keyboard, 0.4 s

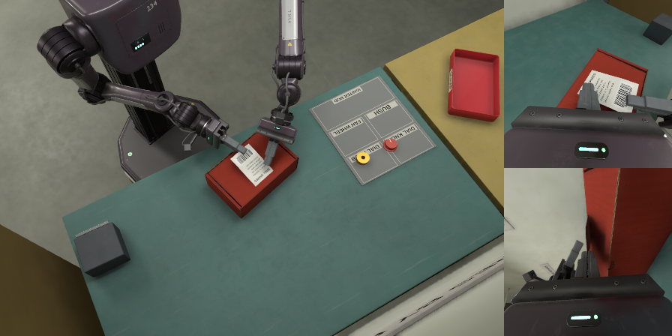R -48 1186 602, 84 17 -52, -12 98 13, 0. L 30 1173 559, -30 60 -74, -93 -1 37, 0. Base. Camera 2078, -1 91 42, 100 2 0

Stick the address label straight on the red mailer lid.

R> f4 x1 L> a18 f22 s21
